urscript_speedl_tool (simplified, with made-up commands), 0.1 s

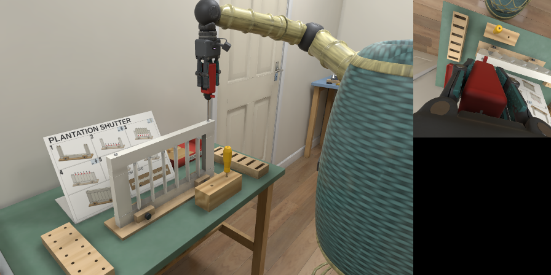R 7 210 1032, 2 100 2, -67 3 -74, 42. Base. Camera 623, 0 39 92, 100 0 0

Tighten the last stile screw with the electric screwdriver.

speedl(in_tool([0.003, -0.002, -0.130, 0.00, 0.00, 0.00]), a=5)
rq_move(183)
set_base([0.000, 0.000, 0.00])
